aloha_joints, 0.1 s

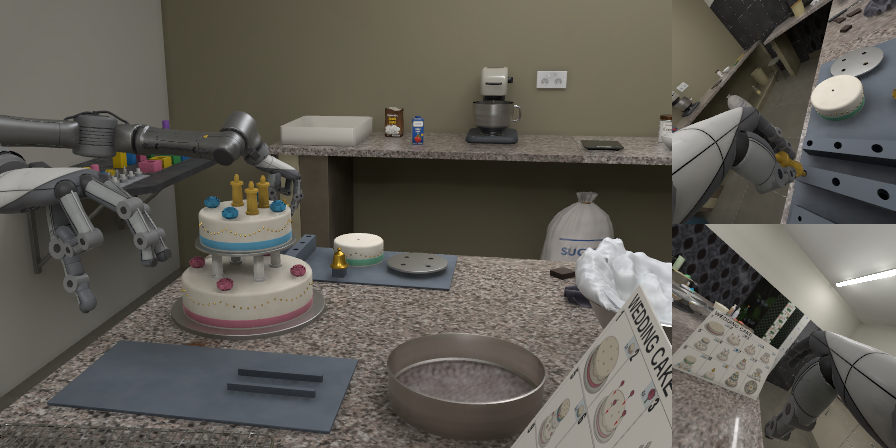R joints 76 97 -69 101 -142 55 -105, 687 -562 322, 49 -29 -82, 71 -41 57, 89, tips 10 -2 134, 26 103 135, 7 104 135, -11 44 71. L joints 58 60 -55 67 53 -60 49, 805 530 110, 0 0 -100, -91 -42 0, 10, tips 16 -34 134, 26 -59 136, 7 -62 135, -11 -45 61. Torso joints 733. Base. Camera 874 -1222 547, 3 96 -26, 100 -4 -1
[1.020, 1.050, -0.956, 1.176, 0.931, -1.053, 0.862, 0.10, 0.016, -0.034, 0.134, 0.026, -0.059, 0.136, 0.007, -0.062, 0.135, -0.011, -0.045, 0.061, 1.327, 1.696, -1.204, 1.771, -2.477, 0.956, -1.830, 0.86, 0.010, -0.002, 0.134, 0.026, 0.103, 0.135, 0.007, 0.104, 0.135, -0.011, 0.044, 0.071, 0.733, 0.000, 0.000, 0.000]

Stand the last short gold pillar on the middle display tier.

[1.079, 1.091, -0.945, 1.239, 0.972, -1.138, 0.852, 0.00, 0.016, -0.046, 0.131, 0.024, -0.053, 0.134, 0.007, -0.057, 0.133, -0.011, -0.046, 0.061, 1.326, 1.696, -1.204, 1.772, -2.477, 0.956, -1.828, 0.86, 0.010, -0.001, 0.134, 0.026, 0.103, 0.135, 0.007, 0.104, 0.135, -0.011, 0.044, 0.071, 0.733, 0.000, 0.000, 0.000]
